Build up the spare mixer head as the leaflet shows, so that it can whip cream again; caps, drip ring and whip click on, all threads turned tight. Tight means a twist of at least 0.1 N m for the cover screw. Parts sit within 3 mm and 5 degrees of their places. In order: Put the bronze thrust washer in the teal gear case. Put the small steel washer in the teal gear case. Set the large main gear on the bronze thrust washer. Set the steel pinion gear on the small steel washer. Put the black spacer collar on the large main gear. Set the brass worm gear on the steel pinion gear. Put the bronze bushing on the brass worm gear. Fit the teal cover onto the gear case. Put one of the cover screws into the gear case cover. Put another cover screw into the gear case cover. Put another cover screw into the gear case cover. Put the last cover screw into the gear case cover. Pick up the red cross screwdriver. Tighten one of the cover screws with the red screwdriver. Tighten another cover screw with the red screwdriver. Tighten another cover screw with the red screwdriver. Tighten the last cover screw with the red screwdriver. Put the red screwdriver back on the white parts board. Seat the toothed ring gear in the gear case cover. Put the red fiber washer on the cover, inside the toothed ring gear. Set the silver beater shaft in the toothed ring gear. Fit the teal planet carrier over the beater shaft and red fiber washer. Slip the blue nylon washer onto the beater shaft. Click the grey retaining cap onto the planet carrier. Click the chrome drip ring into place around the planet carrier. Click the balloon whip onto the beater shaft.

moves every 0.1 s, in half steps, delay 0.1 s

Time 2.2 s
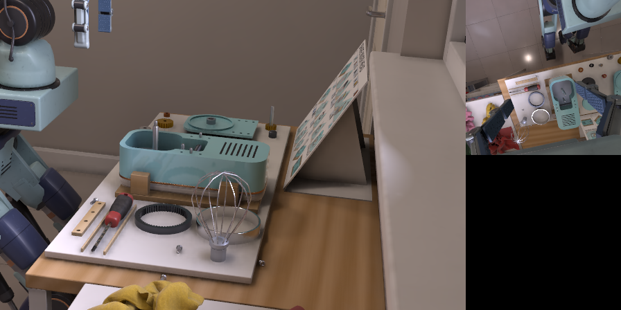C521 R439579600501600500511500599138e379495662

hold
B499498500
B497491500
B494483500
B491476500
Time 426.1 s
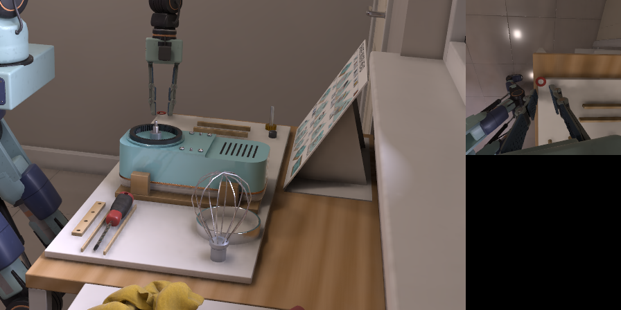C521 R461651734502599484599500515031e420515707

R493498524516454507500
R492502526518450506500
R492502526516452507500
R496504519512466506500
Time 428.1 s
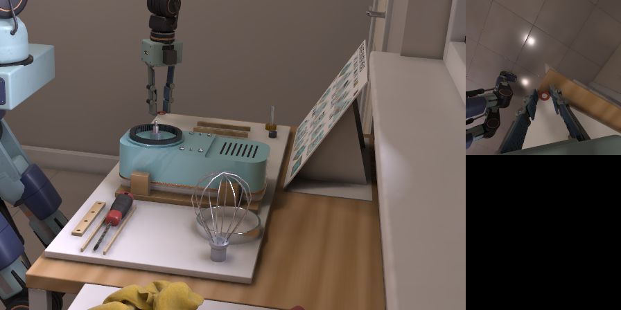C521 R459653741500600500580500559031e428514699

hold
R500500500500500500488
hold
hold
hold
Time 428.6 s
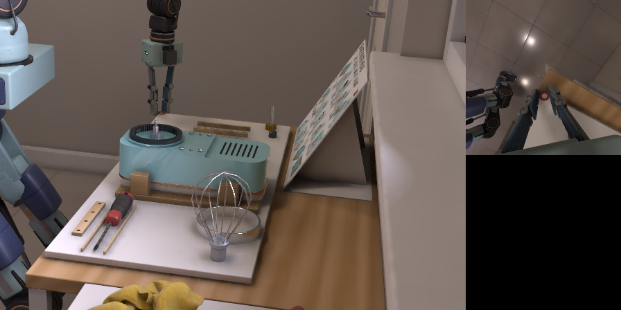C521 R459653741500600500580500559024e428514699

hold
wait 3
R499484496
R502470489
R503468467
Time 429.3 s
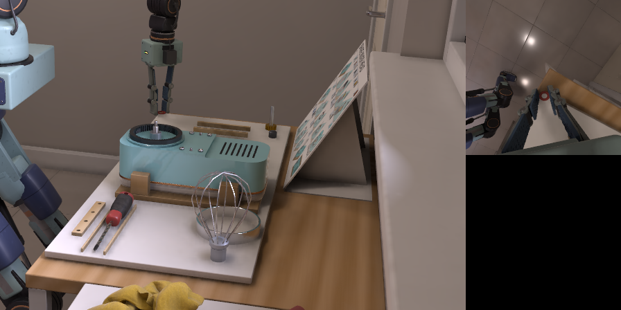C521 R459652741500600500580500559024e428513699

R503472442
R504472419500502500500
R505470405
R506468398498502502500
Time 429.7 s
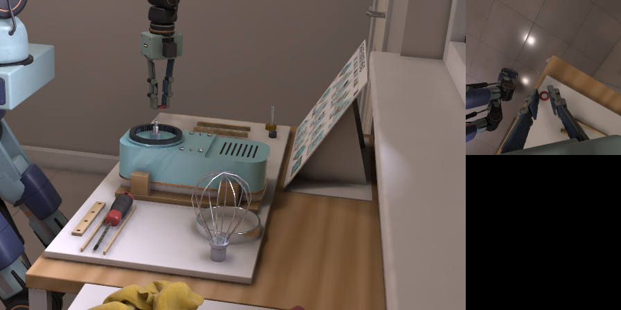C521 R459646729501600500581499559024e426505690

R506468398498502502500
R506468400498502500500e495464433
R506468398498502500500
R506468400
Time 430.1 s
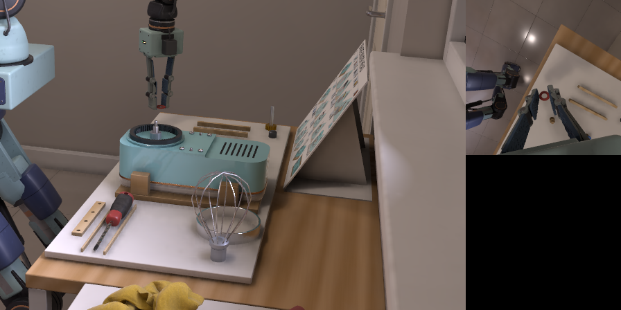C521 R461639707500600500582499558024e425496676

R506470400498502502500
R506468398498504500500
R506468398
R506468400
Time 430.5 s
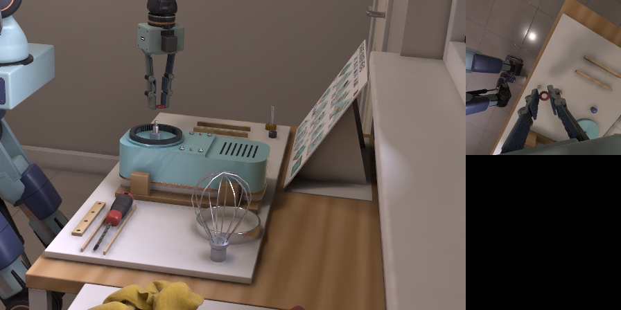C521 R462632684500600500583500556024e421489661

R506470400500502500500
R506470400
R506468398498502500500
R506468398
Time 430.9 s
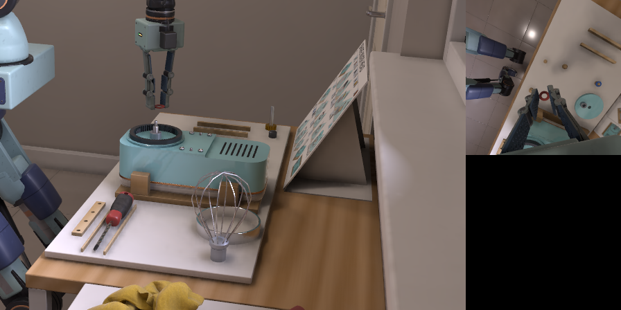C521 R464625662501600501583499555024e415484650

R506470400498502500500
R508470398
R508470400498502500500
R507474404
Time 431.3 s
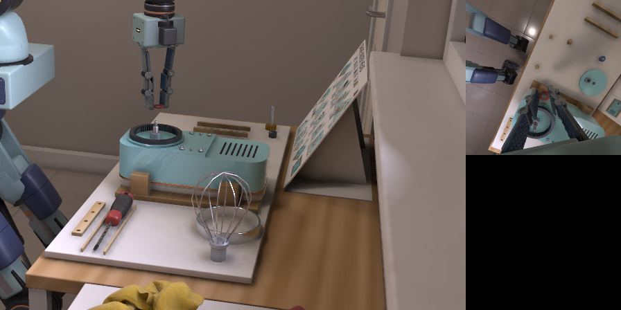C521 R465618640500600500584500554024e409482643

R504480409500502500500
R502492428
R503500450498502500500
R503502475
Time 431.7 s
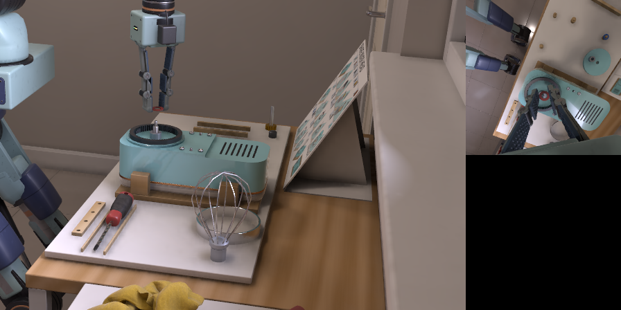C521 R466614621500600501585499553024e408482637

hold
hold
hold
hold
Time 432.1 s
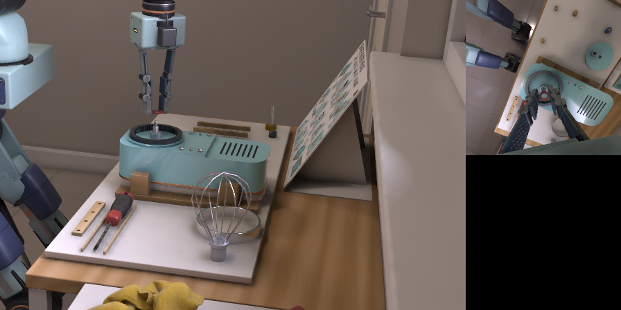C521 R467614617500600500585500552024e409482637

R500506500
R498510500
R498512500
R498512500
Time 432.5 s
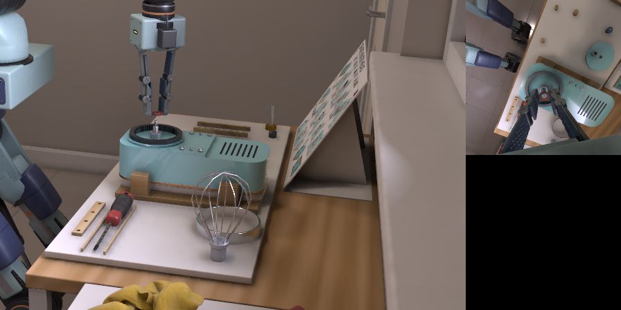C521 R467615617500600500585500552024e409482637

R498512500
R500510500
R500510500
R500510500
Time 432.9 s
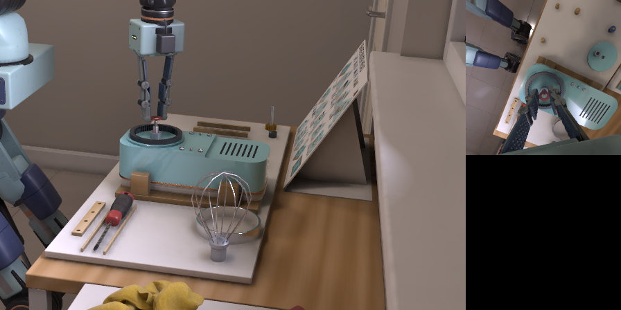C521 R466617618500600500585500552024e411483636

R500510500
R500510500
R500510500
R500510500
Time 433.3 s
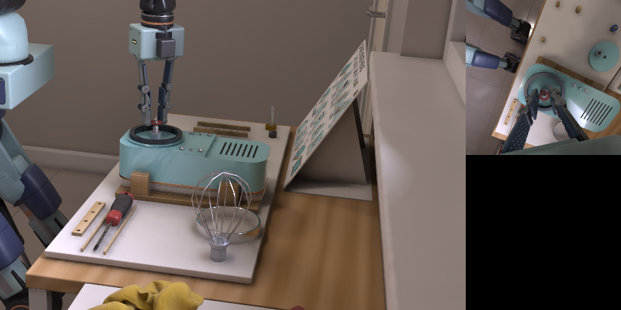C521 R466620617500600500585500552024e413484636

R500510500
R500510500
R500508500
hold
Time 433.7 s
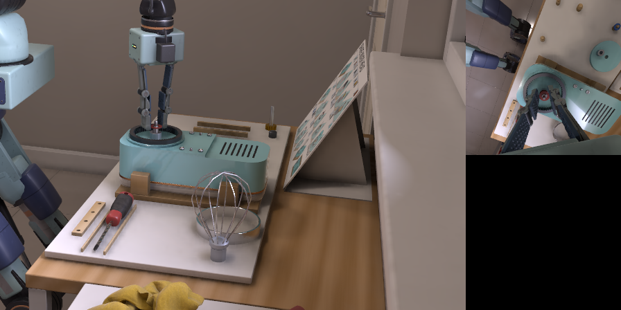C521 R467622617500600500585500553024e414485635

hold
hold
R500500500500500500510
R500500500500500500509
hold
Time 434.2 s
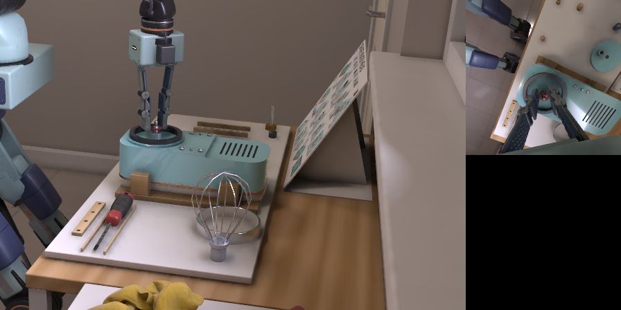C521 R467622617500600500585500552024e415485635

hold
R500490502
R500468502
R512454518500500500496
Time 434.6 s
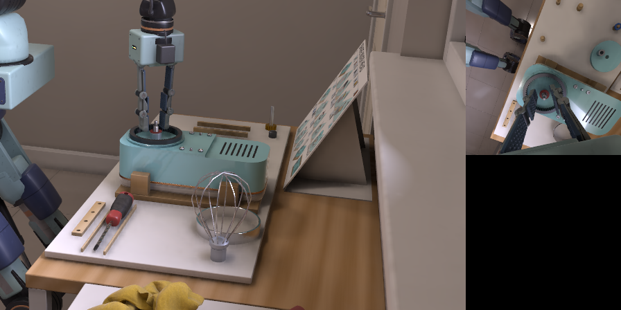C521 R467622618500600500585500552033e414484635

R534458550
R552478576
R559502587
R561516589
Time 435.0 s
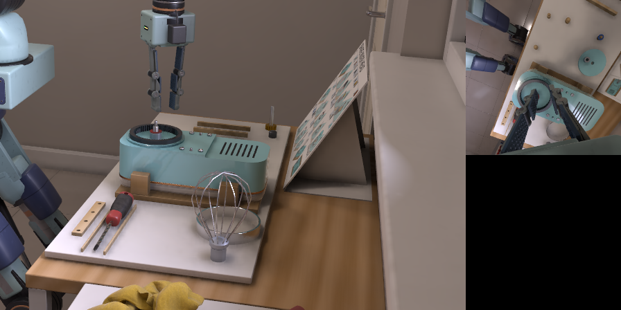C521 R473614627500600499585500552029e412483639

R559518589
R559518589
R559518589
R561518589
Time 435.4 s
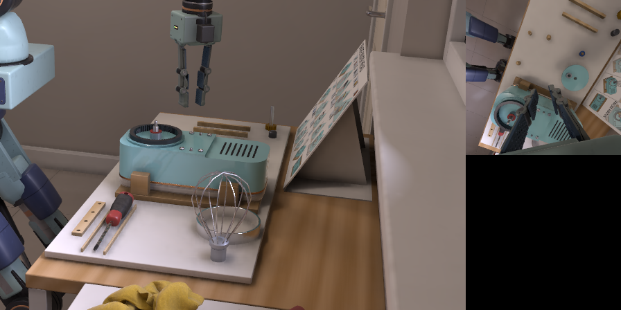C521 R486617647500600499585501552029e423488646

R559518589
R559520589
R561520589
R559518589
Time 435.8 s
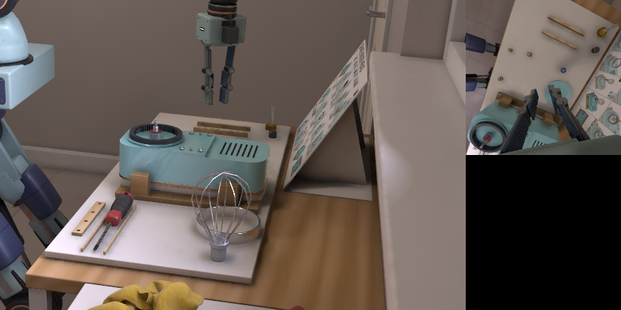C521 R499621667500600499585501552029e434496654

R559518589
R561520589e545556537
R561520589
R559518589
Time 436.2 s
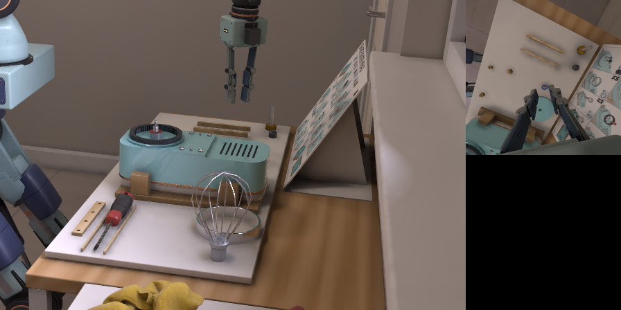C521 R512625687500600499585501552029e444507664

R559518589
R558520585500498500500
R558518583
R550516575502500498500
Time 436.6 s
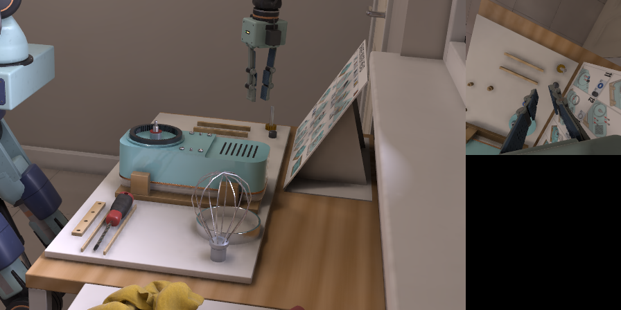C521 R525629706499600499585501553029e453524674

R537512555
R524506534
R511502514
hold
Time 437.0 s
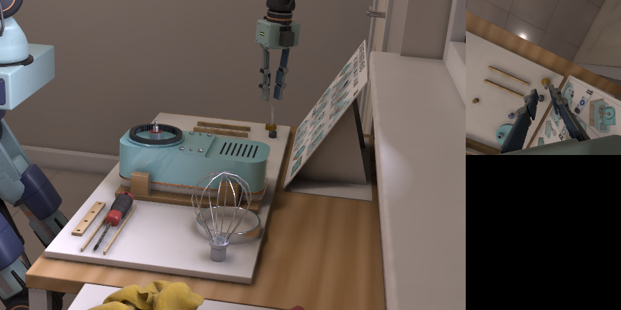C521 R533631719499600499585501553029e458541681

hold
R504516499
R504532499
R504538499
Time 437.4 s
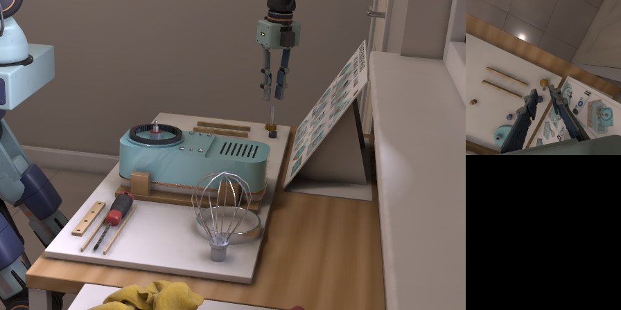C521 R533632719500600500585500553029e458542681

R504530501
R502528500
R502522500
R500512500
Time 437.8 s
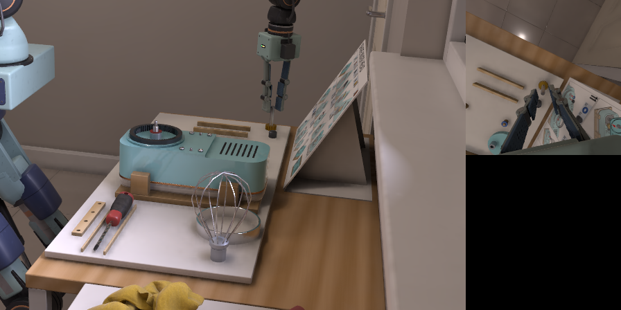C521 R534640719500600500585500553029e459546682

hold
hold
R500500500500500500478
hold
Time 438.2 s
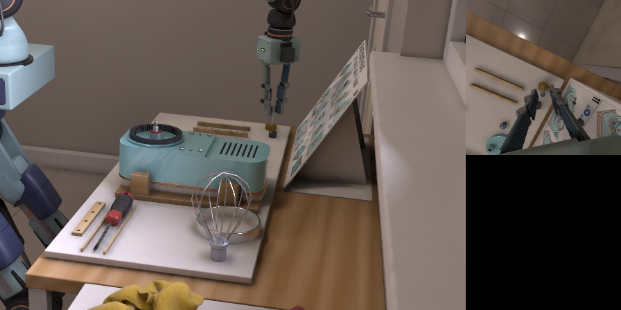C521 R534641719500600500585500553029e459547682

hold
hold
hold
hold
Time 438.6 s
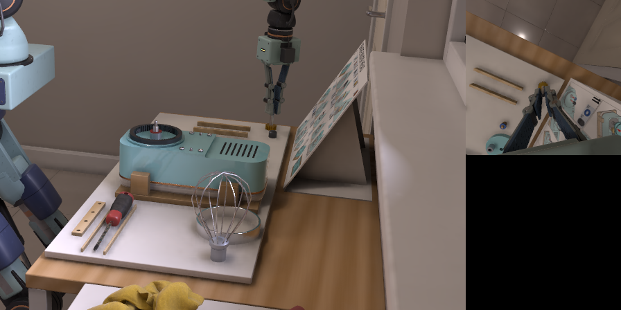C521 R534641719500600500585500553009e459547682

R500498500500500500497
hold
hold
R500500500
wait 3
R496482493
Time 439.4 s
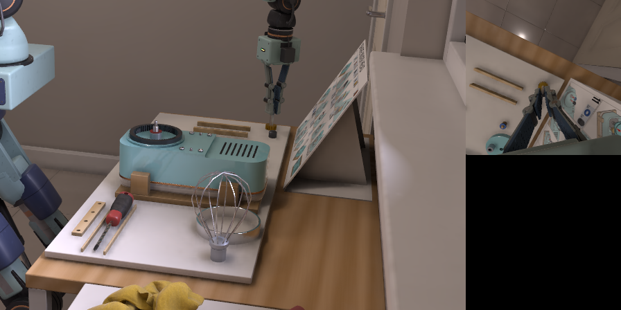C521 R534641719500600500585500553009e459547682

R488464482
R470458460
R453466437
R444468423
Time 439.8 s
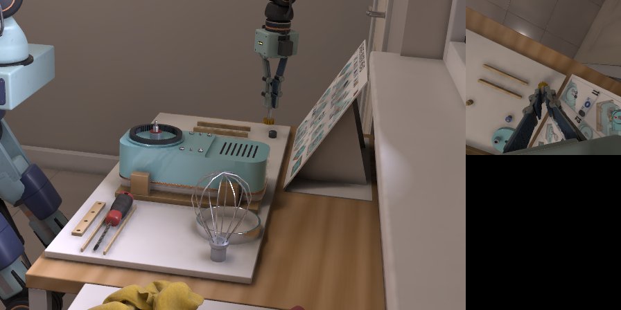C521 R531636715500600500585500553009e457536679

R440466417
R438466416
R438468418
R438470416
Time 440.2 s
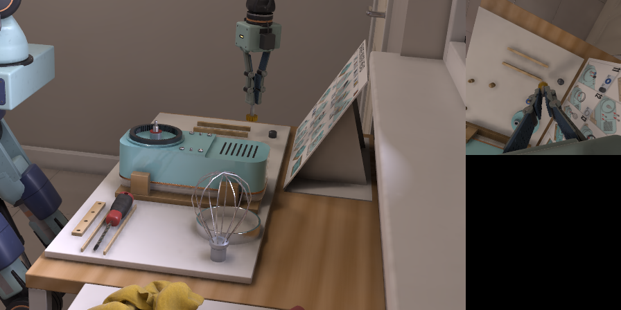C521 R518629697501600500585499553009e449515669

R438468416
R440468417
R440468417
R440468415500500502500
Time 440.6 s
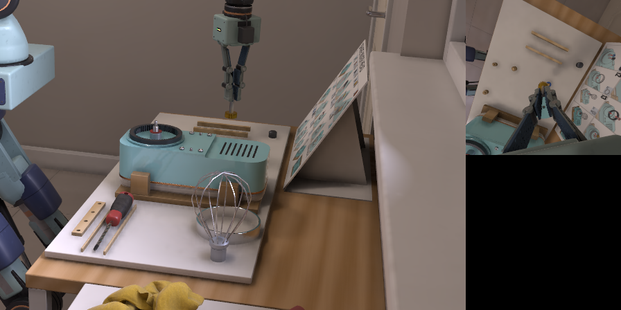C521 R505622678501600500585499553009e438500659

R440468417
R440468417
R438470418
R440468415
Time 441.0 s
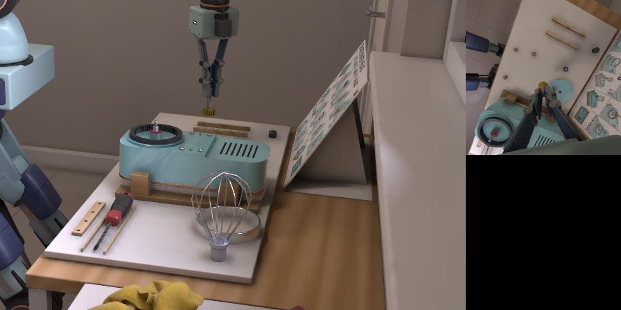C521 R492615660501600501585499553009e425490650

R440468417
R440468417
R440468415
R440470417
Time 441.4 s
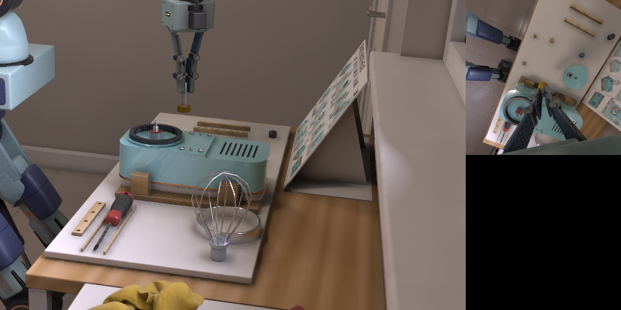C521 R478609641501600501585499553009e412483644

R441474419
R444492423
R450514431
R467530452
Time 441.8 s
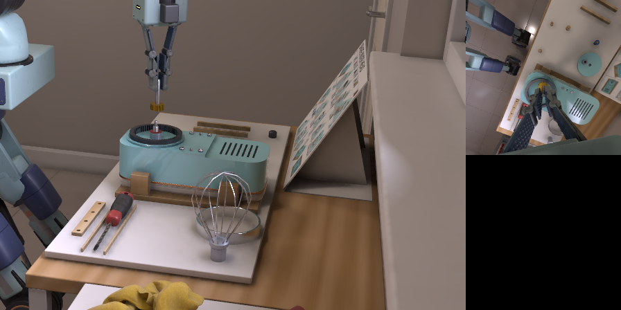C521 R465604623500600501585499553009e400480641

R481532471
R492520490
hold
hold
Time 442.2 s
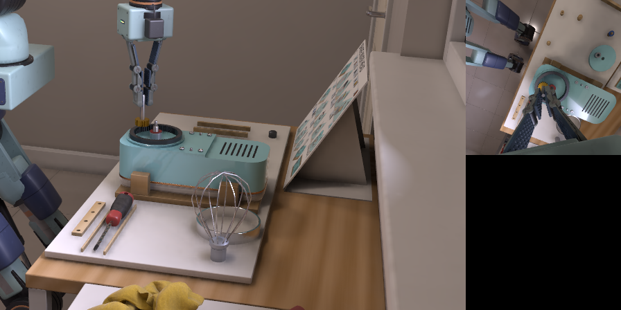C521 R460610616500600501585500553009e402480639

hold
R502500500
R500504500500500498500
R498510500
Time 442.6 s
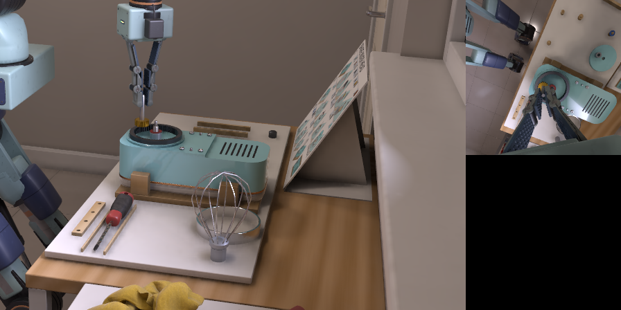C521 R461610616500600500585500553009e402480639

R498512500
R500510500
R498510500
R498510500
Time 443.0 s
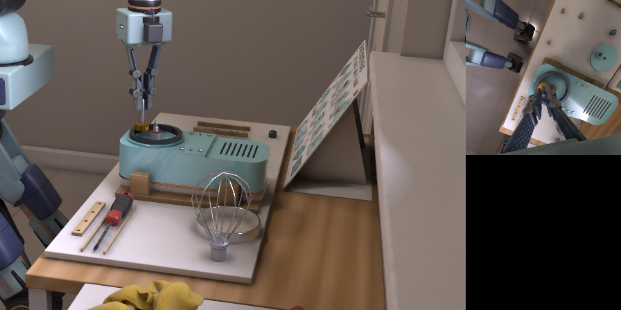C521 R460612616500600500585500553009e403481638

R498510500
R498510500
R498510500
R498506500
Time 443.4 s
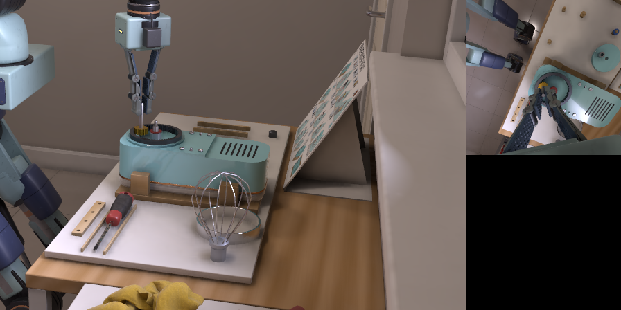C521 R460615616501600500585499553009e405481638

hold
R500500500
hold
R500500500500500500508
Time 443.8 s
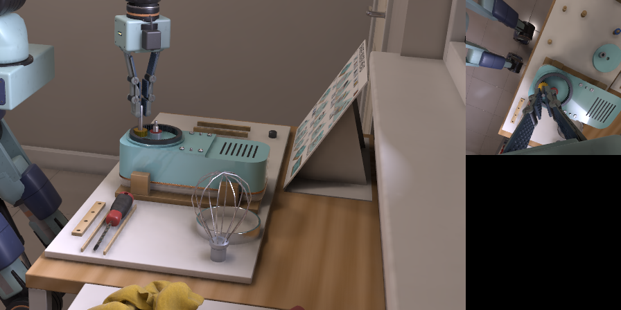C521 R460616616501600500585500553009e405481638

hold
hold
hold
hold
R502486502
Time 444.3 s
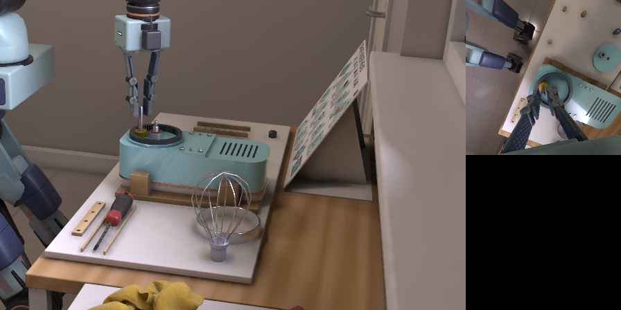C521 R460616616501600500585499553017e405481638

R507464505500502500500
R527456519500508500500
R553460535500518500540
R570484548500524502540
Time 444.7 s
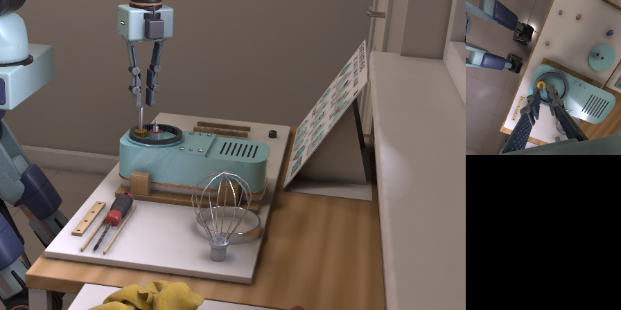C521 R462609618501600500586499551017e402480639

R577510552500526502540
R579534552500528500540
R575550549500526498540
R567558544502524498540e579536505
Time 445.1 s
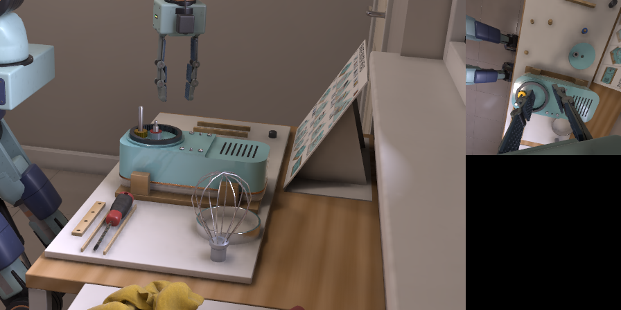C521 R478610629500600500594500533052e414484642

R567562542502522498540e577542507
R567566542500522498540e575548516
R565566543500522498530
R565566543500522498500
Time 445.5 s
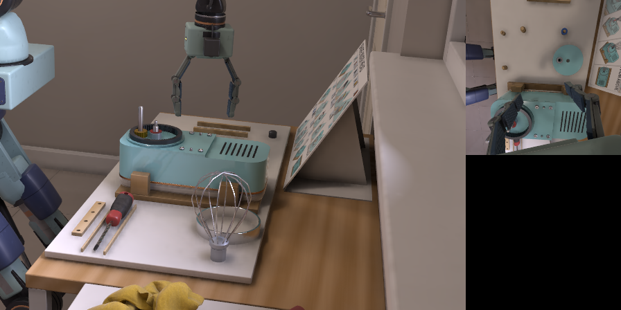C521 R493623639500600500599500516109e431493644

R565564541500522498500
R563564541502522498500
R560560540502520498500
R548548530500516498500
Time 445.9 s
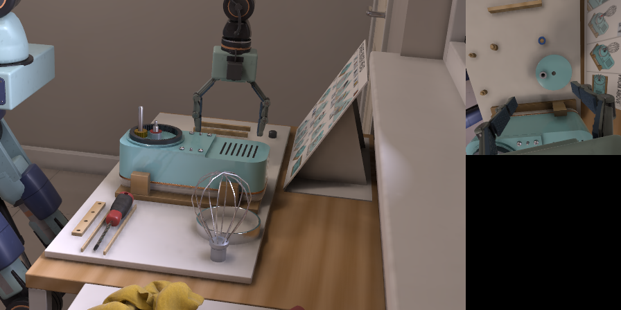C521 R507637649499600500600501499125e446507650

R533534521500512498500
R519516510
hold
R500500500500500498500
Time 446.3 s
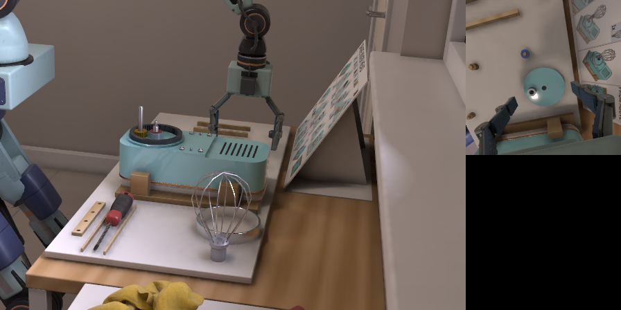C521 R515645654499600500599501489125e453516654

hold
R500502500
R500512500
R500526500
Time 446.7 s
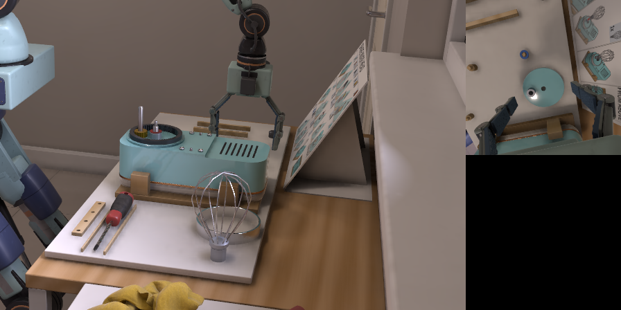C521 R515645654500600500599500489125e452515655

R500532500
R502530500
R500526500
R500522500
